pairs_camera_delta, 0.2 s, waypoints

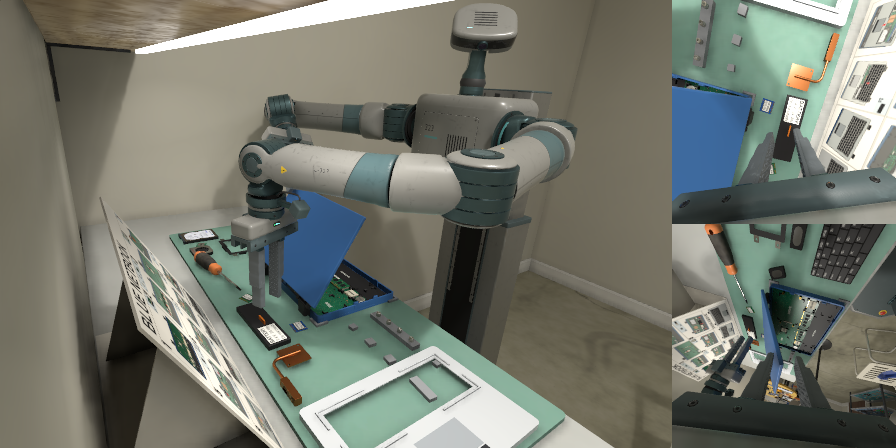R -94 -91 967, 24 89 -39, 80 4 59, 38. L -132 136 738, -5 94 34, -53 27 -81, 36. Base. Camera 462, 6 -94 -34

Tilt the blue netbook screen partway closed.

R: position x=+0 y=+1 z=+0 rotation rx=+0.5 ry=+0.4 rz=-0.7 | L: position x=-40 y=-19 z=+61 rotation rx=-0.2 ry=+2.2 rz=+1.2 | base forward=+0 left=+0 turn_left=+0.0
